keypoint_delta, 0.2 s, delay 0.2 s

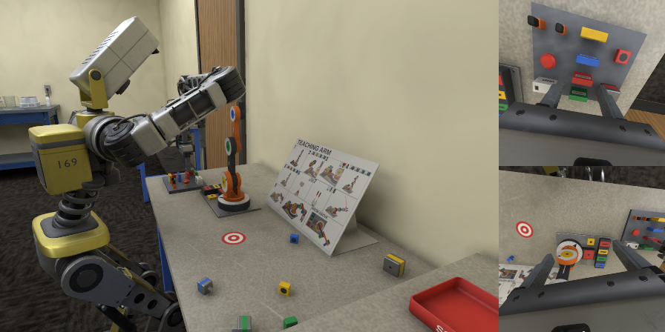R -213 227 1057, 0 100 0, -67 0 74, 110. L -314 420 1357, 0 100 -1, -40 1 92, 60. Base. Camera 1242, 0 29 96, 100 1 0

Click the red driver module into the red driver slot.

R500500500 L499504501502499497500499506 B500500500
